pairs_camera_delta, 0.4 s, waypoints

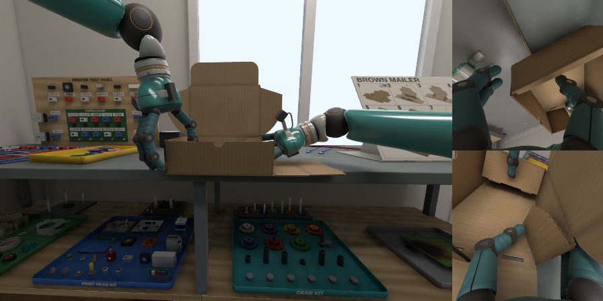R 54 16 461, -92 36 15, -4 -47 88, 28, tips 0 -13 143, 12 38 147, -12 26 148. L -105 6 362, 20 95 22, 52 -30 80, 89, tips 0 56 145, 12 -51 147, -12 -51 146. Base. Head 2 8. Camera 898, 0 -99 -14

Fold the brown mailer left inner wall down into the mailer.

R: position x=+0 y=+13 z=+2 rotation rx=+0.0 ry=+0.0 rz=-1.2 grip=-1 thumb thumb_x=+0 thumb_y=-4 thumb_z=+1 index index_x=+0 index_y=-1 index_z=+0 middle middle_x=+0 middle_y=-8 middle_z=-2 | L: position x=-15 y=+5 z=+12 rotation rx=+10.5 ry=+15.7 rz=+11.2 grip=-17 thumb thumb_x=+0 thumb_y=-6 thumb_z=+1 index index_x=+0 index_y=+1 index_z=+0 middle middle_x=+0 middle_y=+0 middle_z=+0 | base forward=+0 left=+0 turn_left=+0.0 | head pan=-0.1 tilt=+0.0
